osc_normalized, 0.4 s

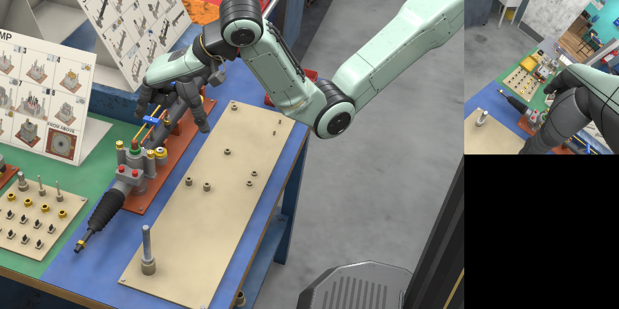R 597 392 1284, 0 0 -100, 100 0 0, 81, tips 20 -13 147, 20 121 150, 8 53 95, -13 49 81. Camera 276 1249 2034, 16 -72 -68, -96 -26 5

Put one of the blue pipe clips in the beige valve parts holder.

[0.081, -0.157, -0.091, 0.000, 0.000, 0.000, -0.22, 0.001, 0.053, 0.006, -0.001, -0.079, 0.012, 0.000, 0.001, -0.017, 0.000, 0.000, 0.000]
